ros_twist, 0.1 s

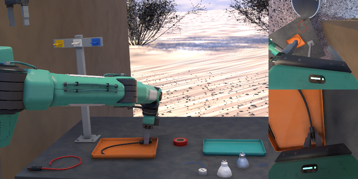R 758 -46 21, -10 12 -99, 74 67 1, 15. L 361 224 561, 0 0 -100, 0 100 0, 110. Camera -316 -1181 574, 65 73 -20, 73 -68 -6

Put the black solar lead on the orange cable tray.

right_twist: {linear: {x: 0.000, y: 0.000, z: 0.000}, angular: {x: 0.00, y: 0.00, z: 0.00}}
right_gripper: {position: 0.000}
left_twist: {linear: {x: 0.000, y: 0.000, z: 0.000}, angular: {x: 0.00, y: 0.00, z: 0.00}}
left_gripper: {position: 0.110}
